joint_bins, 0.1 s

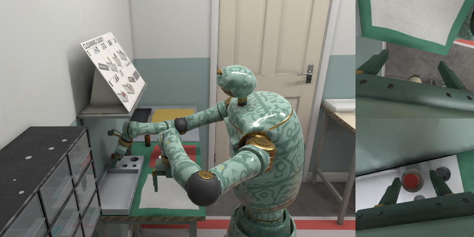R joints 81 9 -52 64 62 -100 70, 743 -101 53, 49 -1 -87, 0 -100 1, 64. L joints 116 54 -92 128 134 -110 20, 434 208 125, 0 -1 -100, -100 -1 0, 110. Torso joints 177. Base. Camera 362 1092 788, 4 -92 -39, -100 -4 -3

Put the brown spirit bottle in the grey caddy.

128 128 128 129 128 127 129 149 128 128 128 128 128 128 128 255 128 128 128 128
